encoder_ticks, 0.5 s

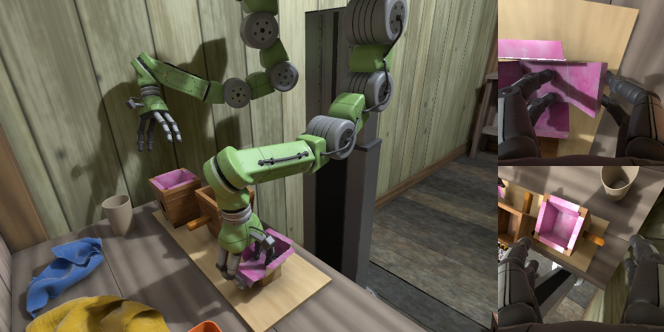R joints 32 -25 90 54 98 -158 125, 458 -308 242, 22 37 -90, 29 -91 -30, 126, tips 18 -74 147, 18 74 147, -18 74 147, -18 -74 147. L joints -3 5 44 52 132 132 -45, 530 169 61, -8 0 -100, 100 0 -8, 63, tips 18 35 147, 18 -44 146, -18 -45 146, -18 31 147. Torso joints 809. Base. Camera 850 569 542, -60 -69 -41, -73 68 -8
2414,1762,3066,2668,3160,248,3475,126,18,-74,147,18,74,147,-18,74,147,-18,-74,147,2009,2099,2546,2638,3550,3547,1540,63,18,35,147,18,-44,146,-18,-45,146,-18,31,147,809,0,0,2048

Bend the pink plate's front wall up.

2411,1769,3062,2665,3157,250,3476,126,18,-74,147,18,74,147,-18,74,147,-18,-74,147,2002,1882,2535,2944,3680,3300,1690,57,18,31,147,18,-41,146,-18,-42,146,-18,25,147,808,0,0,2048
